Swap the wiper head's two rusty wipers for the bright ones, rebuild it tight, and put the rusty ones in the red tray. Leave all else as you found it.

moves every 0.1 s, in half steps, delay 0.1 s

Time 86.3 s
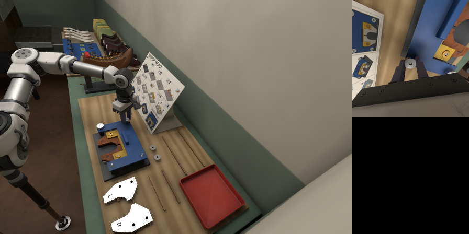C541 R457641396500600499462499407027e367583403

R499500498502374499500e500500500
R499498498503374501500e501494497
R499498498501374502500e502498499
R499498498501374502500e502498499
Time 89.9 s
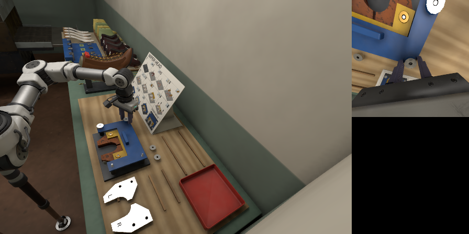C541 R457641396500600500412500548036e368597407

hold
R502500499
hold
hold
hold
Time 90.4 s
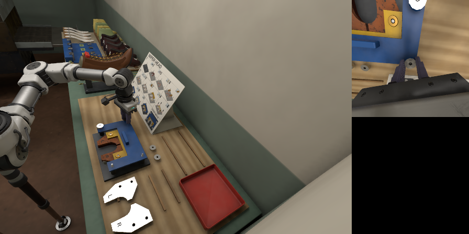C541 R457641396500600500426500568027e369598407

hold
R502500499500450500500e497476495
R502500499500400500500
R502500499500376500500
R502500499500374500500
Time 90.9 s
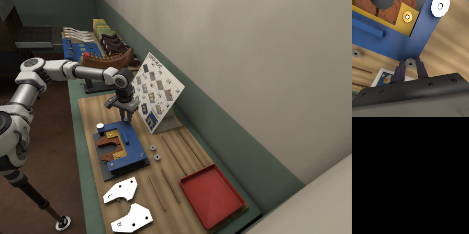C541 R457641396499600500405499530027e368594406

R500500500500374500500
R500500500502374499500
R500500500502374499500
R500500500502374499500e498476492
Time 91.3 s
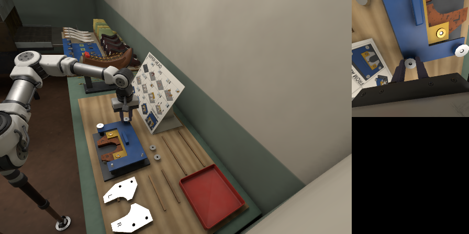C541 R457641396499600500416499445027e367587404

R500500500502374499500e498488496
R500500500502374499500e498502501
R500500500502374499500e500502500
R500500500502374499500e498494496
